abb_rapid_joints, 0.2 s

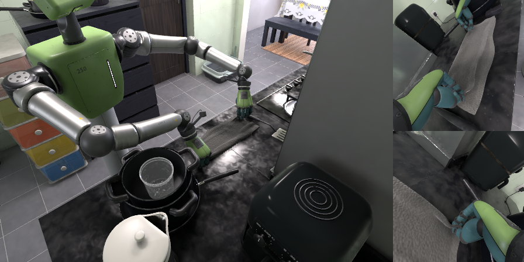R joints 81 1 -106 82 45 -78 104, 558 92 882, 0 0 -100, 98 -19 0, 0, tips 16 35 124, 22 49 125, 7 49 126, -13 47 122, -28 49 110. L joints 48 66 -55 74 109 -61 -64, 545 439 896, 1 0 -100, -54 84 -1, 0, tips 15 -38 126, 21 -51 126, 4 -52 126, -13 -47 121, -28 -49 109. Camera 917 -414 1659, -44 58 -69, 81 59 -3
T_ROB_R: MoveAbsJ [80.9,1.1,-106.4,81.7,45.4,-78.3,103.9], vmax, fine, tool0;
T_ROB_R: g_MoveTo 0.0;
T_ROB_R: Set_thumb [15.7,35.2,123.7];
T_ROB_R: Set_index [22.3,49.3,125.4];
T_ROB_R: Set_middle [7.1,48.9,126.1];
T_ROB_R: Set_ring [-12.8,46.5,122.0];
T_ROB_R: Set_little [-27.9,48.6,109.6];
T_ROB_L: MoveAbsJ [47.9,66.1,-55.0,74.1,109.4,-61.4,-64.5], vmax, fine, tool0;
T_ROB_L: g_MoveTo 0.0;
T_ROB_L: Set_thumb [15.1,-38.1,125.6];
T_ROB_L: Set_index [21.4,-51.1,125.9];
T_ROB_L: Set_middle [3.7,-52.2,125.8];
T_ROB_L: Set_ring [-12.9,-47.1,121.2];
T_ROB_L: Set_little [-27.6,-49.3,108.7];

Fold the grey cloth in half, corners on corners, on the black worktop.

T_ROB_R: g_MoveTo 0.1;
T_ROB_R: Set_thumb [18.4,64.8,110.6];
T_ROB_R: Set_index [19.1,31.4,116.4];
T_ROB_R: Set_middle [5.1,38.6,120.4];
T_ROB_R: Set_ring [-12.8,47.3,121.9];
T_ROB_R: Set_little [-27.8,48.5,109.6];
T_ROB_L: MoveAbsJ [47.7,67.0,-54.7,74.8,109.9,-61.6,-64.5], vmax, fine, tool0;
T_ROB_L: Set_thumb [19.0,-74.3,107.9];
T_ROB_L: Set_index [19.4,-31.7,116.7];
T_ROB_L: Set_middle [4.8,-42.3,121.0];
T_ROB_L: Set_ring [-12.9,-47.4,121.1];
T_ROB_L: Set_little [-27.5,-49.2,108.7];
